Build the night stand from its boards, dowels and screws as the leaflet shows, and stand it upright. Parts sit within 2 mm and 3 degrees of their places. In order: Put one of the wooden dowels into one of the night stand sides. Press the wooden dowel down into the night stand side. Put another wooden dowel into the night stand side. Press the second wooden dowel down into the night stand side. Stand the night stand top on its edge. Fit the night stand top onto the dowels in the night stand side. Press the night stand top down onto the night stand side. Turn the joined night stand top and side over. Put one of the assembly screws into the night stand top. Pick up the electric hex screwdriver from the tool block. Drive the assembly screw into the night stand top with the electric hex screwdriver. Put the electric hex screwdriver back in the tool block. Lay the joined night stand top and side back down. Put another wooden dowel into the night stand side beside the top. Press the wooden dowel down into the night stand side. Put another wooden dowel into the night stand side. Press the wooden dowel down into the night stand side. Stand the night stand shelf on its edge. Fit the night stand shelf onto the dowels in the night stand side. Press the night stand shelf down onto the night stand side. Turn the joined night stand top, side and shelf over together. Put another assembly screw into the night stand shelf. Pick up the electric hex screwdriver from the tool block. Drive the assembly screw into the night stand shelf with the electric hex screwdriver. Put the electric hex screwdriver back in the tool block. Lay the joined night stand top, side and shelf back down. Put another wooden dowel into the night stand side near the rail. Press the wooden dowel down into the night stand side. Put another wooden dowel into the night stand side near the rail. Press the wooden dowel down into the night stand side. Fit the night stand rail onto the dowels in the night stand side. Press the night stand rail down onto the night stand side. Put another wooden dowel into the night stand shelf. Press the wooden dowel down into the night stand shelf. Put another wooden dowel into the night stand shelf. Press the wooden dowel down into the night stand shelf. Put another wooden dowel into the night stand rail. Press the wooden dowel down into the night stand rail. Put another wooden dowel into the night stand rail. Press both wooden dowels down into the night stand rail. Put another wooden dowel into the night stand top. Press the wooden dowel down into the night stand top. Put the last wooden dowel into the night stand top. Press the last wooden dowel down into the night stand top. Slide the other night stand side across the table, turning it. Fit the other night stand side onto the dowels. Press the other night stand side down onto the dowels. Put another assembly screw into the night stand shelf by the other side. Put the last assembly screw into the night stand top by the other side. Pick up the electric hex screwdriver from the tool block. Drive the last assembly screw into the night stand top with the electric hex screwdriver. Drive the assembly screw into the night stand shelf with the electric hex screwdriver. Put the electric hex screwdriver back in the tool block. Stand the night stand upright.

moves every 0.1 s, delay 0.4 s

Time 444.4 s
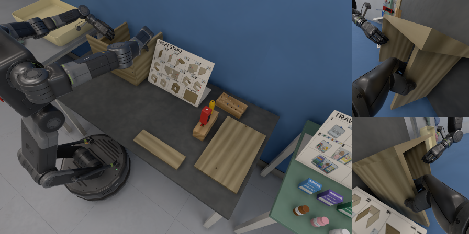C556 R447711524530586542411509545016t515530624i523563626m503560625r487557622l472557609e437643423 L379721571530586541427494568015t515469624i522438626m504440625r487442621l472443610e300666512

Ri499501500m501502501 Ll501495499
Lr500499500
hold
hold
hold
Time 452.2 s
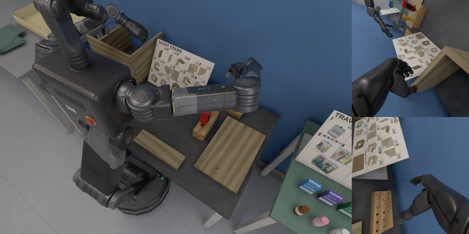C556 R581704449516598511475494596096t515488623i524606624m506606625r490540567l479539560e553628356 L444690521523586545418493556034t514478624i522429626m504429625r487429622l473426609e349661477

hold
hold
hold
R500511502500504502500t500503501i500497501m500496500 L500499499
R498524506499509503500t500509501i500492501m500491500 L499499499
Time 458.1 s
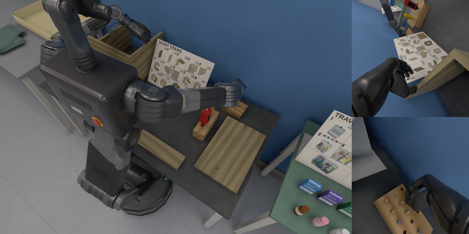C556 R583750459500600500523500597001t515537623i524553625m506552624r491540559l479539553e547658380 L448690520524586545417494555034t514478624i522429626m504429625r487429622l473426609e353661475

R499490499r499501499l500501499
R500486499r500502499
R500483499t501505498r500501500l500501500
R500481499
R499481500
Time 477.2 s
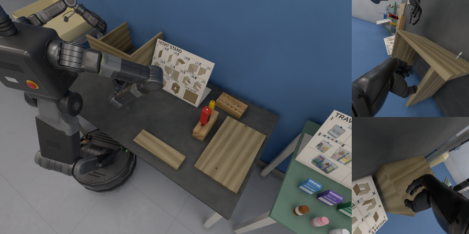C556 R425728476554489584426541553016t515531624i523563626m506563625r490540566l478539559e472668413 L372698560529586542427492567034t514478624i522429626m504429625r487429622l473426609e284664510

R550497468499497511500
R550498470498497512500 L498499500
R549498473498498513500
R544498477497498513500
R536499482497498511500
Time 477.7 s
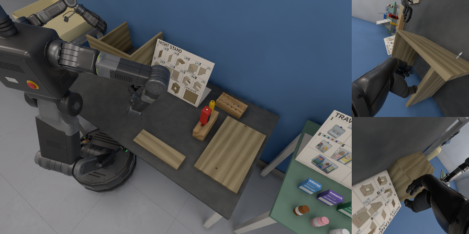C556 R449727460551496586418528550016t515531624i523563626m506563625r490540566l478539559e478650395 L372698560529586542427492567034t514478624i522429626m504429625r487429622l473426609e284664510

R527499487498498508500
R519499492498499506500
R510498496
hold
hold
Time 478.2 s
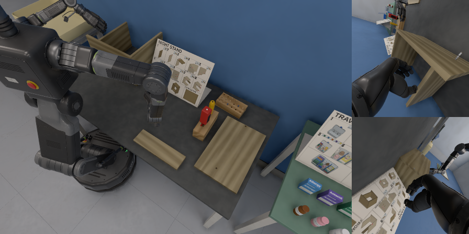C556 R471727447546510588411513545016t515531624i523563626m506563625r490540566l478539559e479640387 L372698560529586542427492567034t514478624i522429626m504429625r487429622l473426609e284664510

hold
hold
hold
R497499500
hold
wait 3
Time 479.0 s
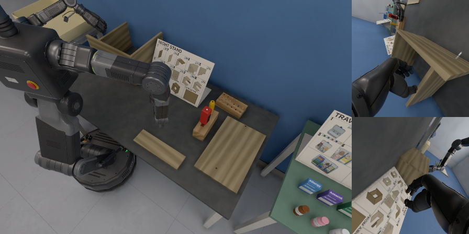C556 R477727445544514589410509544016t515531624i523563626m506563625r490540566l478539559e479639386 L372698560529586542427492567034t514478624i522429626m504429625r487429622l473426609e284664510

Rt499496501i500505501m500502500
Rt499484503i500519503m500512502r500497509l500500502
Rt499469502i499533501m499525503r499505534l501499523
Rt500464498i498534498m498530502r497543554l498521545
Rt501472496i498524496m498529499r499561544l492556542
Rm499520497r498554519l492561519
Rr498530500l496539499
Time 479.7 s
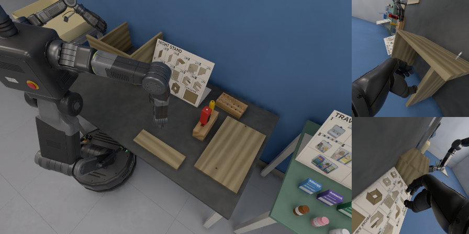C556 R476727445544514589410509544027t515526626i524570627m506566626r490539568l478539560e479639386 L372698560529586542427492567034t514478624i522429626m504429625r487429622l473426609e284664510

Rr499514498l500517493
Rl500507496
B497494497
B493483492
B487469486
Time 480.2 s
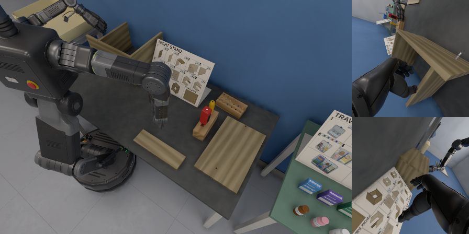C556 R476727445544514589410509544096t515488623i521604625m504605626r488600623l472597606e479639386 L372698560529586542427492567034t514478624i522429626m504429625r487429622l473426609e284664510

R503501497 B483459481
B480452478
B479450477
B479452479
B482459481
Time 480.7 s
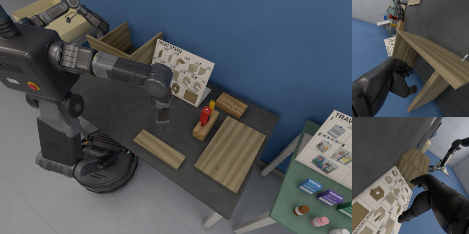C556 R481726439546514587411509546096t515488623i521604625m504606626r487607622l472601604e483639379 L379698556531586541428493569034t514478624i522429626m504429625r487429622l473426609e292664507

B487469485
B492481491
R497498503500500500500
hold
hold
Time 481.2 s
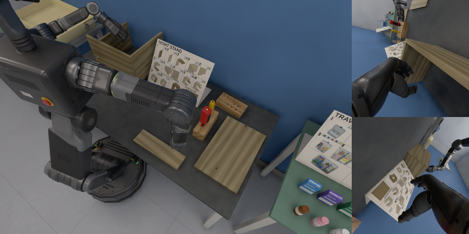C556 R505728409553514584415508552096t515487623i521604625m504606626r487607622l472601604e501639351 L412697534533586539434491574034t514478624i522429626m504429625r487429622l473426609e319664493

hold
hold
hold
hold
hold
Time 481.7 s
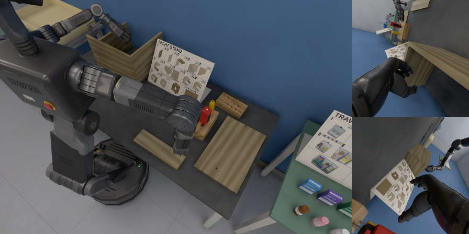C556 R507727405554514583416509554096t515487623i521604625m504606626r487607622l472601604e503639345 L416698531534586538435492575034t514478624i522429626m504429625r487429622l473426609e324664490

hold
hold
hold
hold
hold
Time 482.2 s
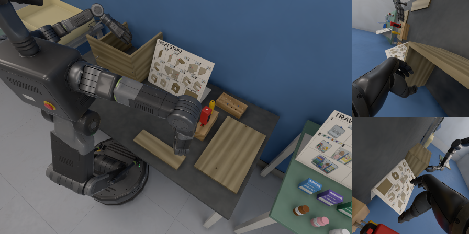C556 R508727404554514583416508554096t515487623i521604625m504606626r487607622l472601604e504639345 L418698530534586539435492575034t514478624i522429626m504429625r487429622l473426609e325664490

hold
hold
hold
hold
hold
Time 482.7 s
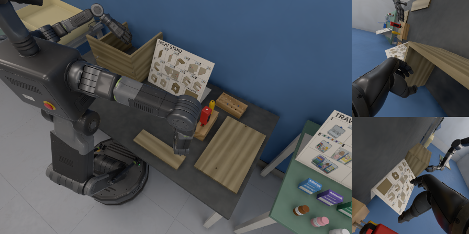C556 R508727404554514583416508554096t515487623i521604625m504606626r487607622l472601604e504639345 L417698530534586538435492575034t514478624i522429626m504429625r487429622l473426609e325664490

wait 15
R515503484500499499500t500511502i500494501m500494500r500494500l500494503
R530506469500498499500t500516502i500489501m500489500r500489500l500490505
R539504460500498500500t500515501i500490500m500489500r500489499l500495502
R537497465501499502500t500505500i500494499m500489500r500490499l500496502
R535490473503501505500t500502500i500500499m500495500r500496500
R529486483504502507500t500502500i500497500m500495500r500495500l500498501
R518489493503502506500i499500500m500501500
Rt500506500i500498500m499500500
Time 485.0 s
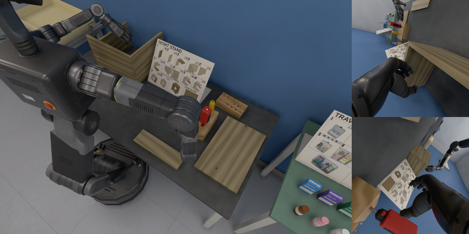C556 R517729395552513584415509552077t515502625i521593626m504596626r487597622l472592608e504641346 L417698530534586538435492575034t514478624i522429626m504429625r487429622l473426609e324664490

Rt500498500i500501500
Rt500502500i500498500m500498500
Rt500498500i500499500
Rt500501500i500500499m501500500
Rt500506500i500498500m500499500
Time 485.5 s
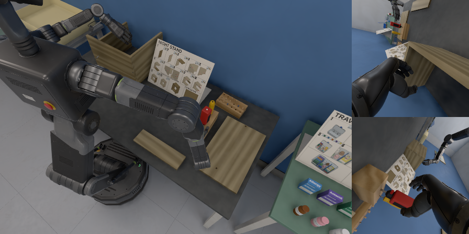C556 R529725387552514584415499553070t515506625i521591626m504591626r487589621l472591609e503643346 L417698530534586539435492575034t514478624i522429626m504429625r487429622l473426609e324664490

hold
Rt500498499i500499500
hold
hold
Rt500498500
hold
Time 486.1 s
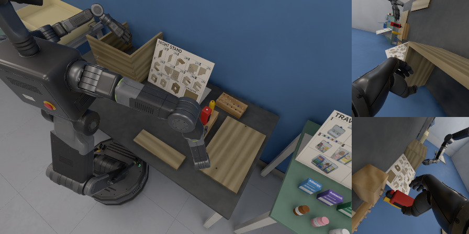C556 R529725387553514584415500553062t516511625i521588626m504589626r487589621l472591609e503643346 L417698530534586539435492575034t514478624i522429626m504429625r487429622l473426609e324664490

hold
R503499505
R507500512
R511501520500501499500
R514501524
R515501526
R515502525
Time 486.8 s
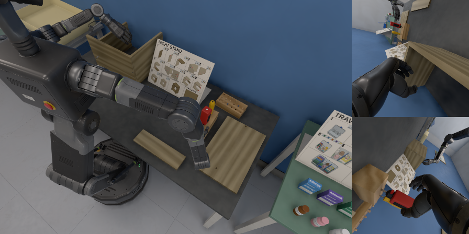C556 R529725388553514584415500553068t515505624i521588625m504589626r487589621l472591609e503643346 L417698530534586539435492575034t514478624i522429626m504429625r487429622l473426609e324664490

R514502524
R513501521
R511500519
R509500517
R507500513
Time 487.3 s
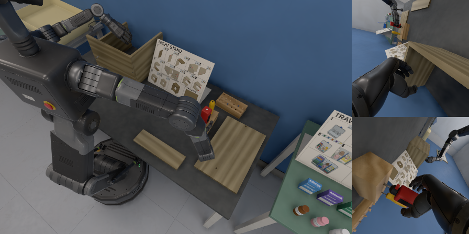C556 R536726398553514583416500554068t515505624i521588625m504589626r487589621l472591609e504645349 L417698530534586539435492575034t514478624i522429626m504429625r487429622l473426609e324664490

R505500509
hold
R501498502
hold
hold
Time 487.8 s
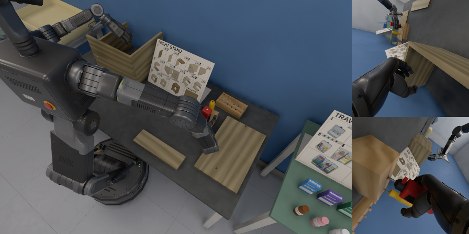C556 R542728407553514583416500554068t515505624i521588625m504589626r487589621l472591609e504648353 L417698530534586538435492575034t514478624i522429626m504429625r487429622l473426609e324664490

hold
Rt500506500i500494500m500495500r500495500
hold
Rt500506500i500494500m500495500r500495500
Rt500505500i500495500m500495500r500495500
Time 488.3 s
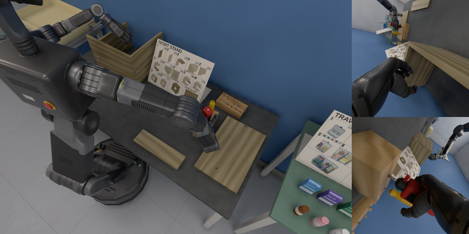C556 R542727409554514583416500554068t515505624i521588625m504589626r487589621l472591609e504649353 L417698530534586538435492575034t514478624i522429626m504429625r487429622l473426609e324664490

Rt500504500i500495500m500495500r500495500
Rt500504500i500495500m500495500r500495500
Rt500504500i500495500m500494500r500495500
Rt500504500i500495500m500494500r500495500
Ri500495500m500494500r500495500
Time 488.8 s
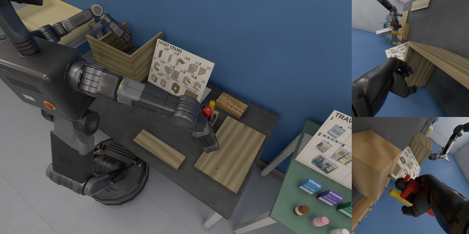C556 R543727409554514583416501554055t515512624i521581625m504583626r487583621l472591609e504649353 L417698530534586538435492575034t514478624i522429626m504429625r487429622l473426609e324664490

Rt500503500i500495500m500494500r500495500
Rt500503500i500495500m500494500r500495500
Rt500503500i500495500m500494500r500495500
Rt500503500i500495500m500494500r500496500
Rt499498500i500495500m500494500r500496500
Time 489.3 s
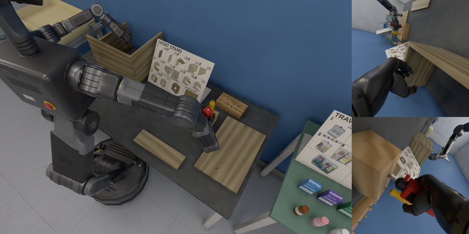C556 R543727409554514583416501554040t515518624i521573625m504574626r488575621l472591609e504649353 L417698530534586538435492575034t514478624i522429626m504429625r487429622l473426609e324664490

Ri500495500m500494500r500496500
Ri500495500m500494500r500496500
Ri501500500m500494499r500496500
Ri500501500m500494499r500496500
Rm500495500r500496500
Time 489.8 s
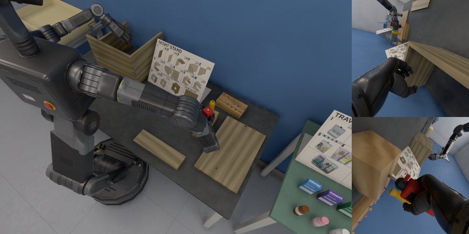C556 R543727408554514583416501554029t515520624i521565625m504564626r488568621l472591609e504649353 L417698530534586538435492575034t514478624i522429626m504429625r487429622l473426609e324664490

Rm500495500r500495500
Rt500502500m500498500r500495500
Rt502522495i500489496m500497497r500494500l500499500
Rt504542485i499479492m500492495l500498501
Rt507550474i499473487m501488493l500495501
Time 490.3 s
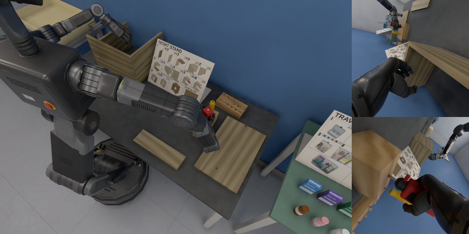C556 R543727409554514583416500554026t515518624i521563625m504555625r488561621l472591609e504649353 L417698530534586538435492575034t514478624i522429626m504429625r487429622l473426609e324664490

Rt505541478i499479490m501491495r501493497l501492502
Rt504537482i500484493m500496498r501492496
Ri500487495m499500500r501493497
R497499499500500501500r500498500
Rt505539480r500501501l500498500
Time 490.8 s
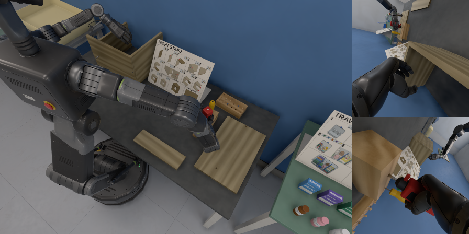C556 R543727409554513583416501554001t516533620i520553621m505545620r488554622l472590609e504649353 L417698530534586538435492575034t514478624i522429626m504429625r487429622l473426609e324664490

R498499499
R498498499i498488496r500501501
R498494498r500498499
R498488498
R499479499
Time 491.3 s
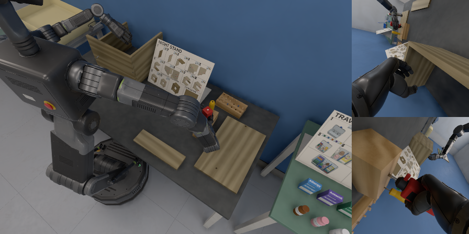C556 R543727409554513583416500554001t516531621i522551620m504542619r488549619l473585610e504649354 L417698530534586538435492575034t514478624i522429626m504429625r487429622l473426609e324664490

R499472500
R498466499
R498461499t503539481i497486494m501499499r500499500
R499458499
R497460499
